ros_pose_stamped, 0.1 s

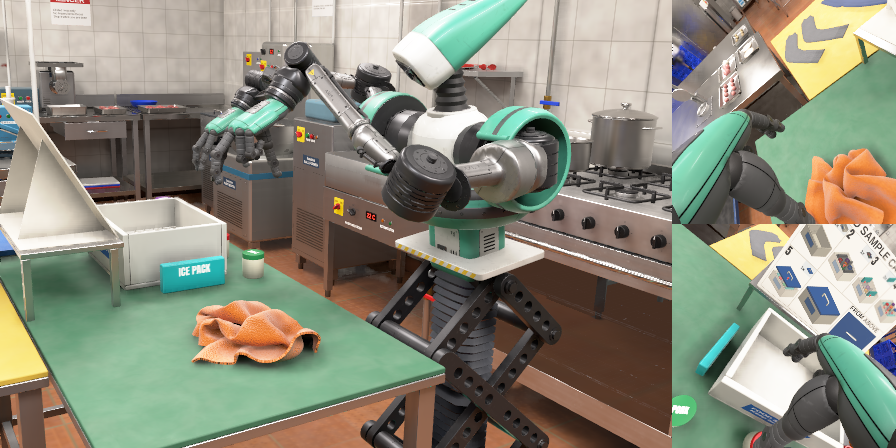R 357 -453 263, 0 0 -100, 100 0 0, 96, tips 15 -12 123, 23 106 124, 6 106 125, -10 40 67, -21 39 60. L 496 -30 320, 0 0 -100, -100 0 0, 96, tips 15 12 123, 23 -106 124, 6 -106 125, -10 -40 66, -21 -39 60. Base. Camera 1044 1118 548, -53 -82 -24, -84 54 3
right_pose: {position: {x: 0.3573, y: -0.4534, z: 0.2635}, orientation: {x: 0.708, y: 0.707, z: 0.001, w: 0.000}}
right_gripper: {position: 0.0960}
right_thumb: {thumb_x: 0.0150, thumb_y: -0.0123, thumb_z: 0.1230}
right_index: {index_x: 0.0232, index_y: 0.1055, index_z: 0.1243}
right_middle: {middle_x: 0.0059, middle_y: 0.1063, middle_z: 0.1253}
right_ring: {ring_x: -0.0102, ring_y: 0.0397, ring_z: 0.0666}
right_little: {little_x: -0.0214, little_y: 0.0390, little_z: 0.0598}
left_pose: {position: {x: 0.4958, y: -0.0297, z: 0.3200}, orientation: {x: 0.707, y: -0.707, z: 0.000, w: 0.001}}
left_gripper: {position: 0.0960}
left_thumb: {thumb_x: 0.0151, thumb_y: 0.0123, thumb_z: 0.1230}
left_index: {index_x: 0.0232, index_y: -0.1056, index_z: 0.1243}
left_middle: {middle_x: 0.0059, middle_y: -0.1062, middle_z: 0.1253}
left_ring: {ring_x: -0.0096, ring_y: -0.0405, ring_z: 0.0663}
left_little: {little_x: -0.0211, little_y: -0.0389, little_z: 0.0597}
base: {forward: 0.0000, left: 0.0000, turn_left: 0.000}

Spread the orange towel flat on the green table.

right_pose: {position: {x: 0.3588, y: -0.4470, z: 0.2601}, orientation: {x: 0.692, y: 0.722, z: 0.001, w: 0.000}}
right_gripper: {position: 0.0898}
right_thumb: {thumb_x: 0.0150, thumb_y: -0.0043, thumb_z: 0.1240}
right_index: {index_x: 0.0232, index_y: 0.0945, index_z: 0.1253}
right_middle: {middle_x: 0.0059, middle_y: 0.0983, middle_z: 0.1253}
right_ring: {ring_x: -0.0103, ring_y: 0.0397, ring_z: 0.0665}
right_little: {little_x: -0.0208, little_y: 0.0386, little_z: 0.0594}
left_pose: {position: {x: 0.4936, y: -0.0284, z: 0.3157}, orientation: {x: 0.694, y: -0.720, z: 0.000, w: 0.001}}
left_gripper: {position: 0.0898}
left_thumb: {thumb_x: 0.0151, thumb_y: 0.0043, thumb_z: 0.1240}
left_index: {index_x: 0.0242, index_y: -0.0946, index_z: 0.1253}
left_middle: {middle_x: 0.0059, middle_y: -0.0982, middle_z: 0.1253}
left_ring: {ring_x: -0.0097, ring_y: -0.0406, ring_z: 0.0664}
left_little: {little_x: -0.0207, little_y: -0.0393, little_z: 0.0596}
base: {forward: 0.0002, left: 0.0003, turn_left: 0.000}
